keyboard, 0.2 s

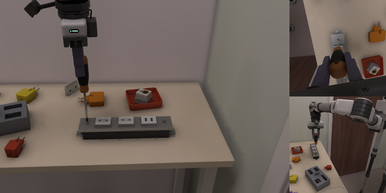R -146 275 564, -1 100 1, -19 -1 98, 28. Base. Camera 474, 1 53 85, 100 -2 0

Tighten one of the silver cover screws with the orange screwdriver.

> x10
